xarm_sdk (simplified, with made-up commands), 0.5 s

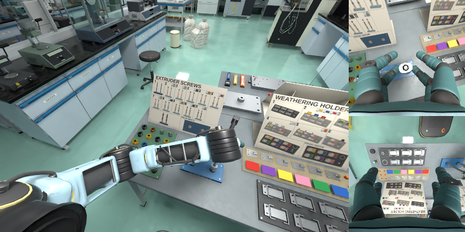R 359 -427 432, 0 0 -100, 0 100 0, 112, tips 19 -66 131, 19 66 131, -19 66 131, -19 -66 131. L 472 -59 236, 62 -16 -77, -25 -97 0, 36, tips 19 26 131, 19 -26 131, -19 -23 134, -19 18 133. Base. Head 19 46. Camera 129 24 687, 66 23 -72, 32 -95 0
right.set_servo_cartesian([359.3, -427.2, 432.0, 179.9, -0.1, -179.9])
right.set_gripper_position(850)
right.move_thumb(18.6, -65.9, 131.2)
right.move_index(18.6, 65.7, 131.2)
right.move_middle(-18.6, 65.7, 131.2)
right.move_ring(-18.6, -65.7, 131.2)
left.set_servo_cartesian([472.4, -58.8, 235.6, -179.8, -40.0, -14.7])
left.set_gripper_position(277)
left.move_thumb(18.6, 26.4, 131.2)
left.move_index(18.6, -26.2, 130.7)
left.move_middle(-18.6, -22.9, 134.0)
left.move_ring(-18.6, 17.7, 132.5)
base.move(0.0, 0.0, 0.0)
head.move(18.8, 45.9)

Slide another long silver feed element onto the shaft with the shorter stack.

right.set_servo_cartesian([359.2, -427.1, 432.1, 179.9, -0.1, -180.0])
left.set_servo_cartesian([467.8, -57.2, 162.6, -180.4, -55.7, -14.4])
left.move_thumb(18.6, 26.2, 130.9)
left.move_index(18.6, -26.4, 130.7)
left.move_middle(-18.6, -12.6, 131.6)
left.move_ring(-18.6, 6.0, 128.6)
base.move(0.0, -0.1, 0.0)
